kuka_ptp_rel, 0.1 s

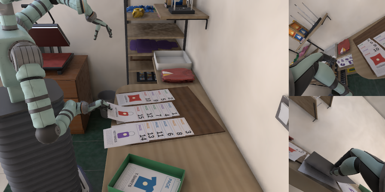R joints -3 32 -54 112 70 105 -105, 356 -233 49, 75 -30 -58, 44 -43 79, 0, tips 12 32 106, 14 43 105, 5 37 62. L joints 115 49 -86 109 106 -92 114, 466 39 365, 0 0 -100, -100 0 0, 81, tips 13 10 103, 18 -89 104, 3 -90 105. Torso joints 344. Base. Camera -56 -1208 722, 47 73 -49, 84 -54 0

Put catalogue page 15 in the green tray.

R: PTP_REL {A1 0.35, A2 0.29, A3 1.09, A4 1.56, A5 -0.72, A6 -0.53, A7 -1.19}
R: SET_middle({middle_x 0.0, middle_y 0.0, middle_z -0.9})
